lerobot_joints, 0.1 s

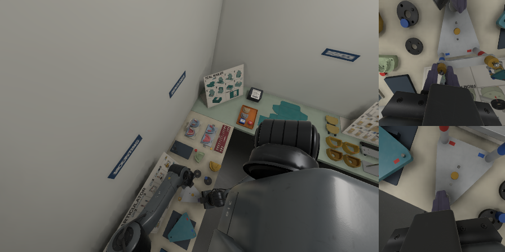R joints -30 22 -53 91 23 -30 2, 108 -62 42, 34 23 -91, 57 -82 0, 0. L joints 52 -14 -117 68 -61 -28 -26, 233 -120 121, -1 0 -100, 33 94 -1, 21. Torso joints 743. Base. Camera 188 -59 1017, 21 -43 -88, -90 -43 0
{"right_j1.pos": -30.3, "right_j2.pos": 21.8, "right_j3.pos": -53.0, "right_j4.pos": 91.5, "right_j5.pos": 22.5, "right_j6.pos": -30.5, "right_j7.pos": 2.1, "right_grip.pos": 0, "left_j1.pos": 51.6, "left_j2.pos": -14.4, "left_j3.pos": -117.0, "left_j4.pos": 67.8, "left_j5.pos": -60.8, "left_j6.pos": -27.7, "left_j7.pos": -25.6, "left_grip.pos": 22, "t1.pos": 742.6, "forward.pos": 0.0, "left.pos": 0.0, "turn_left.pos": 0.0}

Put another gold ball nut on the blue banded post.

{"right_j1.pos": -30.0, "right_j2.pos": 21.5, "right_j3.pos": -52.9, "right_j4.pos": 90.5, "right_j5.pos": 22.1, "right_j6.pos": -30.1, "right_j7.pos": 2.4, "right_grip.pos": 0, "left_j1.pos": 52.0, "left_j2.pos": -14.2, "left_j3.pos": -118.0, "left_j4.pos": 68.3, "left_j5.pos": -59.3, "left_j6.pos": -27.4, "left_j7.pos": -52.4, "left_grip.pos": 0, "t1.pos": 743.9, "forward.pos": -0.1, "left.pos": -0.1, "turn_left.pos": 0.0}
